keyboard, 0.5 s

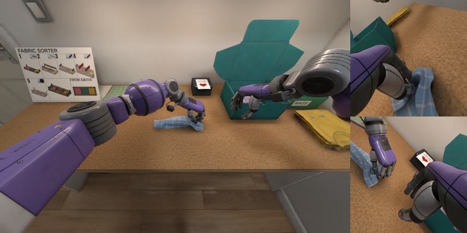R 240 300 314, -1 100 1, -34 -1 94, 32, tips 15 23 124, 21 71 125, 4 70 125, -13 71 122. L 107 439 395, 15 99 0, -99 15 0, 0, tips 16 -42 123, 21 -56 125, 4 -57 125, -12 -51 122. Base. Head 0 46. Camera 462, 0 72 70, 100 0 0

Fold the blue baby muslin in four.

L> d3 j1 thumb 0 3 2 index 0 -1 1 ring 0 -2 0
